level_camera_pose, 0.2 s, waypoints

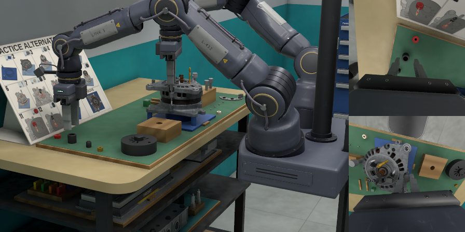R -7 389 1722, 1 100 1, -19 1 -98, 15. L -286 480 1559, 0 100 0, 28 0 96, 38. Base. Camera 547, 0 28 96, 100 -1 0
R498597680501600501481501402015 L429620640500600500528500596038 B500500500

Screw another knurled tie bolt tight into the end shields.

R499598680501600500481500402000
